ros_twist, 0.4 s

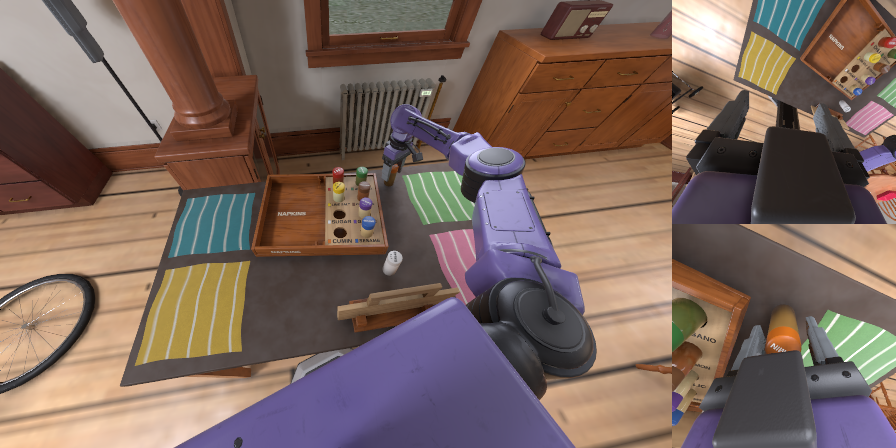R 609 -494 57, 0 0 -100, 25 -97 0, 60. L 535 149 541, 0 0 -100, 0 -100 0, 94. Base. Head -25 55. Camera 115 -31 639, 52 -24 -82, -42 -91 0

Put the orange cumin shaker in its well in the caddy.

right_twist: {linear: {x: 0.000, y: 0.000, z: -0.001}, angular: {x: 0.00, y: 0.00, z: 0.00}}
right_gripper: {position: 0.050}
left_twist: {linear: {x: 0.000, y: 0.000, z: 0.000}, angular: {x: 0.00, y: 0.00, z: 0.00}}
left_gripper: {position: 0.094}
cmd_vel: {linear: {x: 0.000, y: 0.000}, angular: {z: 0.000}}
head: {pan: 0.00, tilt: 0.00}
